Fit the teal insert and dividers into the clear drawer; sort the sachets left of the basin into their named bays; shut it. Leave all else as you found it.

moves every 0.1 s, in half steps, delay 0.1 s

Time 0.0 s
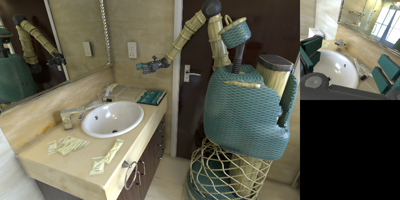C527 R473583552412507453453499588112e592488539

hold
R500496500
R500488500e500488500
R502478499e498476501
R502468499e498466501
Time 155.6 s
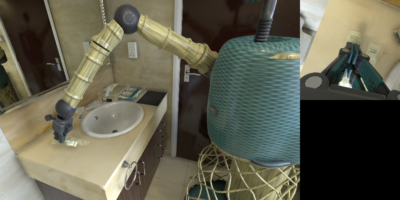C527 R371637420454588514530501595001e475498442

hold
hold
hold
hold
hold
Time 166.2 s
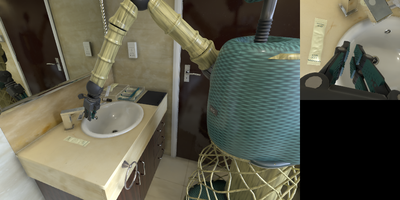C527 R398627457460589521544499590013e489476452

R478500466500488503500
R490498485
hold
hold
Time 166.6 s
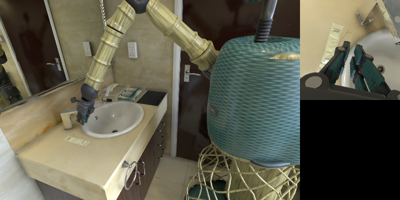C527 R392628449456588517535499594013e487479451

hold
R486516488500500500540
R471536474500500500540
R455558461500500500540
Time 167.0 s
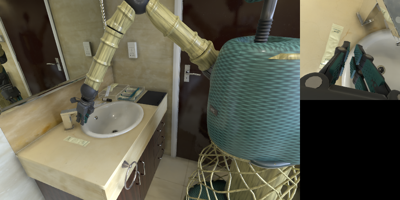C527 R391629448456588517535500594013e486480450

R449568453500500500530
R459566463
R473562475
R488550487
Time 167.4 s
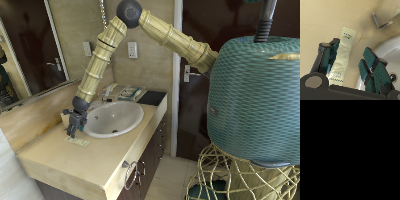C527 R382643440457589517535499594055e476494446

R497536495
R502518499
hold
R501502502498500501500
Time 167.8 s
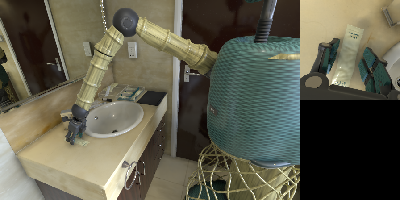C527 R380651438456588517535499594055e473501441

hold
hold
R500502500500500500460
R500500500500500500460
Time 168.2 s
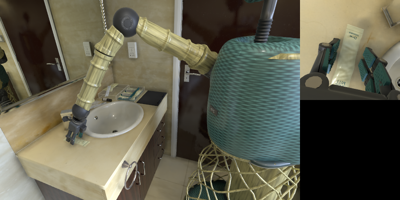C527 R380651438456588516535500594055e474501440

R500502500498500501460
hold
R500504500
R500506500
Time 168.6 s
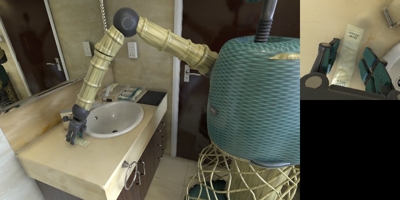C527 R380651438456588517535500594051e474501440

R497508500497500500460
R496510498497500500491
R497506500498500501495
hold
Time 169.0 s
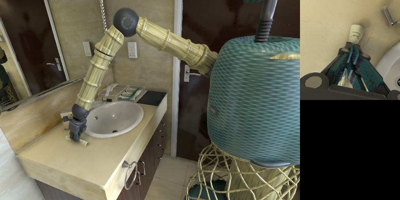C527 R380651438456589516535500594008e473501442

hold
hold
hold
hold
